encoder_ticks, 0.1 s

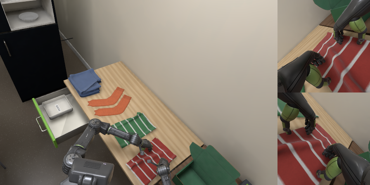R joints 69 34 -79 96 49 -62 48, 550 -74 839, -2 6 -100, 94 33 0, 54, tips 15 12 124, 21 81 125, 4 81 125, -12 82 121, -28 84 109. L joints 74 35 -85 97 52 -58 50, 551 76 846, -2 -6 -100, -94 35 0, 54, tips 15 -12 124, 21 -81 125, 4 -82 125, -13 -82 122, -28 -84 109. Torso joints 372. Base. Camera -93 -260 2217, 54 44 -72, 72 -68 14
2833,2435,1152,3144,2605,1345,2596,54,15,12,124,21,81,125,4,81,125,-12,82,121,-28,84,109,2892,2447,1085,3146,2639,1385,2613,54,15,-12,124,21,-81,125,4,-82,125,-13,-82,122,-28,-84,109,372,0,0,2048

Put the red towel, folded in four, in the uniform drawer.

2827,2433,1150,3142,2599,1350,2597,54,15,12,124,21,82,125,4,81,125,-12,82,121,-28,84,109,2887,2445,1084,3144,2634,1388,2614,54,15,-12,124,21,-81,125,4,-82,125,-13,-81,122,-27,-84,109,372,0,0,2048
